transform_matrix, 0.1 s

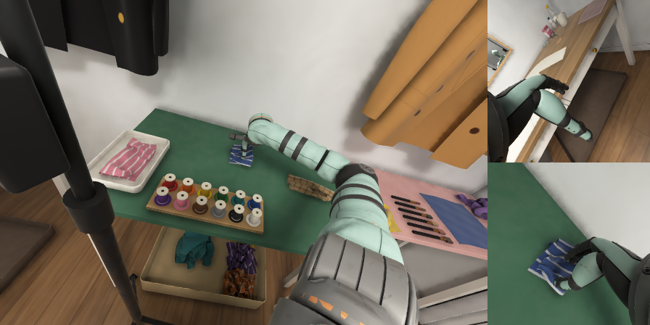R 471 -627 47, 1 0 -100, 54 -84 0, 38, tips 12 14 104, 17 65 106, 3 65 105. L 666 220 168, 0 0 -100, -99 -16 0, 81, tips 13 10 103, 18 -89 104, 3 -89 105. Base. Head -55 30. Camera 212 -75 498, 31 -71 -63, -78 -57 26
right matrix: 0.840 0.542 0.006 0.471 0.542 -0.840 0.004 -0.627 0.007 0.000 -1.000 0.047; gripper: 0.038; thumb: 0.012 0.014 0.104; index: 0.017 0.065 0.106; middle: 0.003 0.065 0.105
left matrix: 0.162 -0.987 -0.002 0.666 -0.987 -0.162 -0.002 0.220 0.002 0.002 -1.000 0.168; gripper: 0.081; thumb: 0.013 0.010 0.103; index: 0.018 -0.089 0.104; middle: 0.003 -0.089 0.105
base: 0.000 0.000 0.000
head: -0.961 0.522

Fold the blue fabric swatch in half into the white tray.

right matrix: 0.836 0.549 0.007 0.470 0.549 -0.836 0.001 -0.628 0.007 0.003 -1.000 0.033; gripper: 0.039; thumb: 0.013 0.013 0.105
